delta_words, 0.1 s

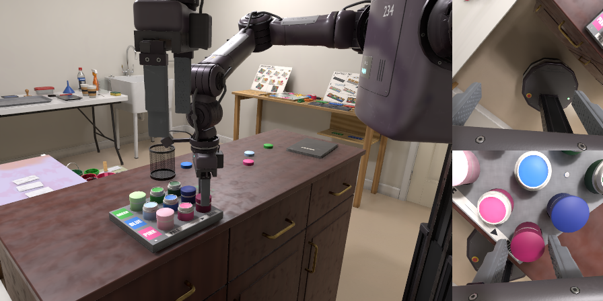R -44 369 738, 0 100 0, -17 0 98, 49. L -62 87 393, 0 100 0, 8 0 100, 110. Base. Camera 429, 1 32 95, 100 -3 0

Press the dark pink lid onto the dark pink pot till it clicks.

R left 1 up 1 away 1 open 1 L right 0 B500500500
